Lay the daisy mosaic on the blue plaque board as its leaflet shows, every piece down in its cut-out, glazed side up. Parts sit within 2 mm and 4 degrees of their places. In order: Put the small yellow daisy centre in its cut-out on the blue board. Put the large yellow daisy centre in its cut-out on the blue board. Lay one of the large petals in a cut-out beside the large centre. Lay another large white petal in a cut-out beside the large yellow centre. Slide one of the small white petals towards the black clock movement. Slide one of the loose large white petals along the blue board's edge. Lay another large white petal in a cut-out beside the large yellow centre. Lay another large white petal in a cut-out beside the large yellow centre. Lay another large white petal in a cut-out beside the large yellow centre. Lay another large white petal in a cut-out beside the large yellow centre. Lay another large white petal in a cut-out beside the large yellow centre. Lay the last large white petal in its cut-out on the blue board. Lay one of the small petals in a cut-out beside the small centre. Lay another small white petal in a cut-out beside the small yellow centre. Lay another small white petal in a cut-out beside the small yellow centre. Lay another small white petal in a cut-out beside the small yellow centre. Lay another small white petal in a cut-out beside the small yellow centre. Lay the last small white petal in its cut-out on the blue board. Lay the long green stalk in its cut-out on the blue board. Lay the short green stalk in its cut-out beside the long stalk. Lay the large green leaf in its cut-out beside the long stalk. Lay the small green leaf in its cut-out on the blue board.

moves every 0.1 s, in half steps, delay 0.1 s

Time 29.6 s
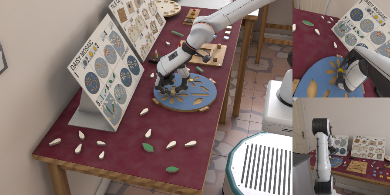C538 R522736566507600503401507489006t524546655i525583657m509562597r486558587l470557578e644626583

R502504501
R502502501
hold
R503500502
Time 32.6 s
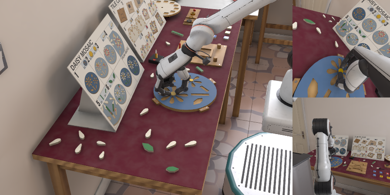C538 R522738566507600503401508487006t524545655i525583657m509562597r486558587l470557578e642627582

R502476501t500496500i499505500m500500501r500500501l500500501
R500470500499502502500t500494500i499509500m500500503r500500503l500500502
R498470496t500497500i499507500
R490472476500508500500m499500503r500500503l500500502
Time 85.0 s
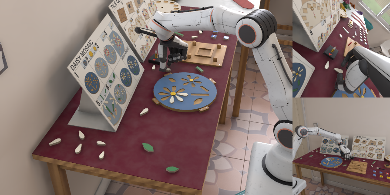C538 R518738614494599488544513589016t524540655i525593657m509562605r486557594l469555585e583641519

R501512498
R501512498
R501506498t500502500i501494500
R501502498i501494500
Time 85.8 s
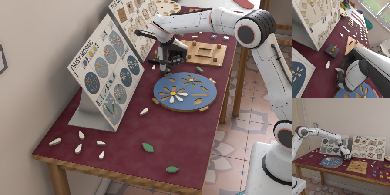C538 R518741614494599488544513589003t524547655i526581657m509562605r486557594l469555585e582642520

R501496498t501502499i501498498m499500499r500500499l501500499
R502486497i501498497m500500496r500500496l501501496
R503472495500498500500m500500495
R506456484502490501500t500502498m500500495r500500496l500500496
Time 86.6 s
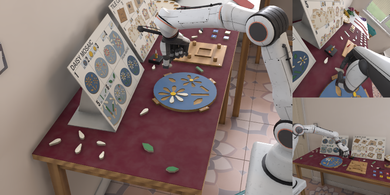C538 R520731607496599489529511595003t525547655i526580657m509562598r486558588l469557579e588636513

R517496446503464499500
R517498446503462499500
R518498445503462499500
R517498446502464501500
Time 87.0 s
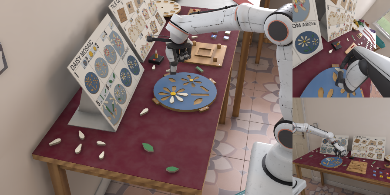C538 R524730595500600492501508600003t525547655i526580657m509562597r486558587l469557579e598629502

R517498446502464501500
R519498447502464501500
R519498447503464502500
R516500451503466502500
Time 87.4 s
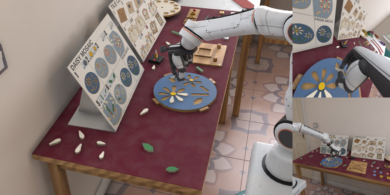C538 R528730584502600495474506596003t525547655i526580657m509562597r486558587l469557579e609626492

R515504452501468503500
R512510460499474502500
R510516471499480502500
R507520483499488502500
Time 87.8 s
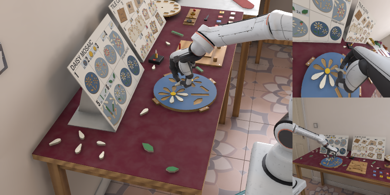C538 R530732575502600498453503588003t525547655i526580657m509562597r486558587l469557579e617625484

R503520492499494502500
R501512498
hold
hold
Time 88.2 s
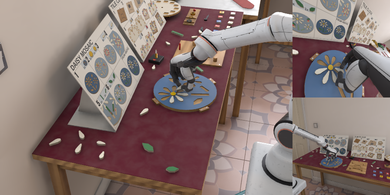C538 R531735573501600497449503586003t525547655i526580657m509562597r486558587l469557579e618625484

hold
hold
hold
hold
R500500500
hold
R500500500
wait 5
R502504501493498503500
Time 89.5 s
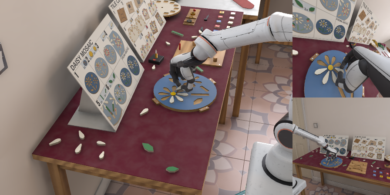C538 R531735573501600497449503586003t525547655i526580657m509562597r486558587l469557579e618625484

R502510501487498505500
R501510503489498505500
R500506500
R501504498499500502500
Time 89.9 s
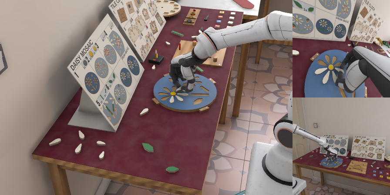C538 R531737573499600490447507585003t525547655i526580657m509562597r486558587l469557579e616625486

R501504498
R503502499501500498500
R503500499503500495500
R501500498503500495500
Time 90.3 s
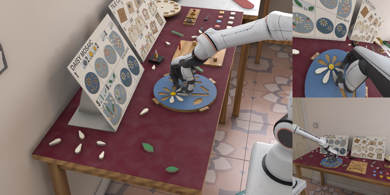C538 R531738573499600491447508585003t525547655i526580657m509562597r486558587l469557579e616625486

R498502499503500495500
hold
R500500500502500497500
R501500498501500498500
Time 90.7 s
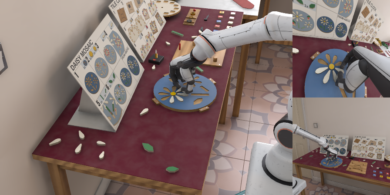C538 R531738573502600493448507585003t525547655i526580656m509562597r486558587l469557579e616625486

hold
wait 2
Rt500501499i500499500
R500500500500498500500t500499500i500499500
Ri500501500
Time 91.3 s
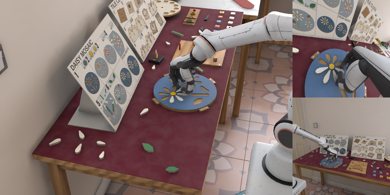C538 R531738573503600493448507585003t525547655i526580656m509562597r486558587l469557579e616625486

R501496498500502500500t500498500i500502500
R501488498t500497500i499504500
R500478500t500496500i499507500m500500502r500500501l500500501
R500470500t500493500i499511500m500500503r500500503l500500502
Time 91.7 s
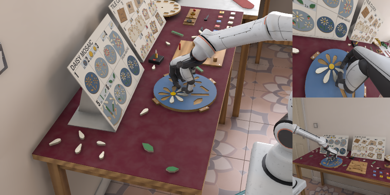C538 R531737573503600493448507585006t524545655i526582656m509562597r486558587l469557579e616625486

R498466496t500496500i499509500m500499505
R486458478500496500500t500498500m500499505r500500503l500500502
R473454458498492499500t500501500m500500505r500500503l500500502
R457464435498490499500r500500503
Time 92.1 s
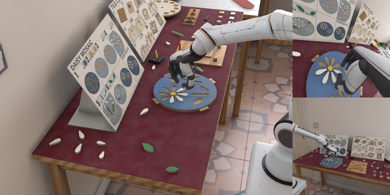C538 R530730571503600493447507585016t524539655i525592656m509561602r486558590l469557581e619625483

R447480418498488499500l501499502
R442492410498488499500r500499502
R442496410497486501500
R442498410497486501500l501499501
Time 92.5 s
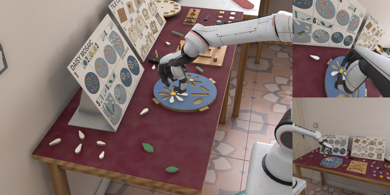C538 R518725553504600494440508580016t524540654i524593657m509562605r486557593l469556583e622625481

R441500412497486501500
R441500412496488499500
R442500410496488499500
R442500410496486499500
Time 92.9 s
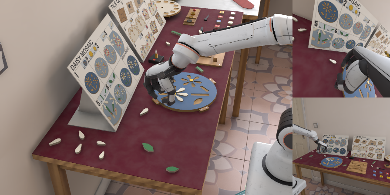C538 R507725536506600494433508574016t524540654i524593657m509562605r486557594l470556584e621625483

R440500409497486501500
R442500410497486501500
R442500410497486501500
R441500412496486499500
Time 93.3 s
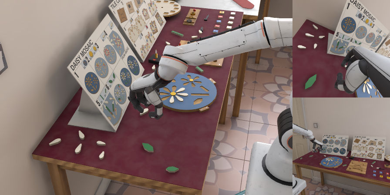C538 R494725516507600494426509567016t524540654i524593657m509562605r486557594l470556584e614625484

R441500412496486499500
R442500410497488501500
R443500413496488502500
R433500421496486502500
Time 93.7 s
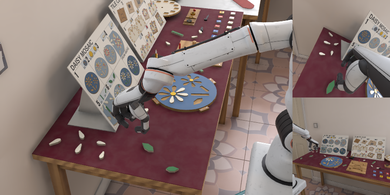C538 R482725497509599495420511559016t524540654i524593657m509562605r486557594l470556584e604626484

R421498438497484501500
R409498470497484501500
R401500501497486501500
R398502523497488501500
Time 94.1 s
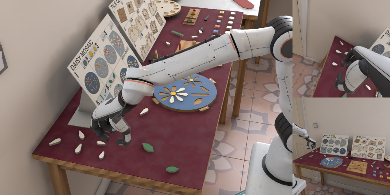C538 R465725483511599495414512550016t524540654i524593657m509562605r486557594l470556584e589630482

R399506531496488502500
R407516534498488503500
R421530531499490504500
R447542522499494504500
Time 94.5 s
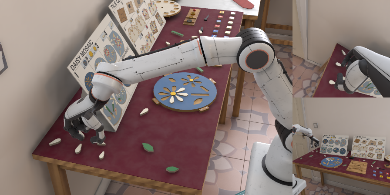C538 R444727488513599495410514541016t524540654i524593657m509562605r486557594l470556584e570640484

R468546515499496504500
R487538508499498504500
R496526507
R501512506
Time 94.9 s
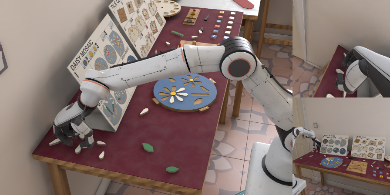C538 R435736491513599495408514538016t524540654i524593657m509562605r486557594l470556584e561646485

R502502504
hold
R502498501
hold
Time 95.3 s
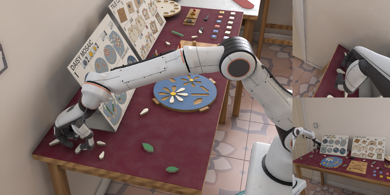C538 R435738491512599495408513538016t524540654i524593657m509562605r486557594l470556584e561646485

hold
hold
hold
R503496502
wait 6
R502506501t500505500i500495500
R502512501
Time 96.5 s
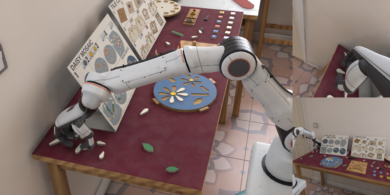C538 R435737491511599495408513538016t524540654i524593657m509562605r486557594l470556584e561646485

R502514501i501495500
R502508501500502500500t500502500i501495500
Ri501495500
Rt500502500i500495500
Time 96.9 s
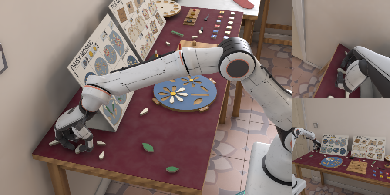C538 R435740491512599495409513539008t524545655i525587657m509562605r486557594l470556584e561646485

Rt500503500i500495500
Rt500504500i500495500
Rt500504500i501495500
Rt500499500i500499500
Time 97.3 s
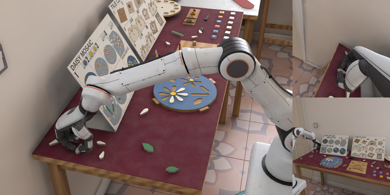C538 R435740491512599495409513539002t524548655i526581657m509562605r486557594l470556584e560646485

Rt500502498i500498498m500500499r500500498l500500499
R504496501t500502498i500498498m500500496r500500496l500501497
R504484501t500504499i500497499m500500495r500500496l501500496
R504468501m500500495r500500496l501501496
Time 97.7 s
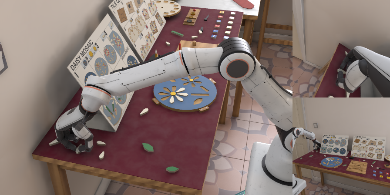C538 R436740491512599495409513539002t524548655i526581657m509562602r486557591l469556582e561646485

R517450497500502500500m500500496r500501497
R538438490500506500500r500501497l500501498
R566444481502510501500
R590462474502516501500
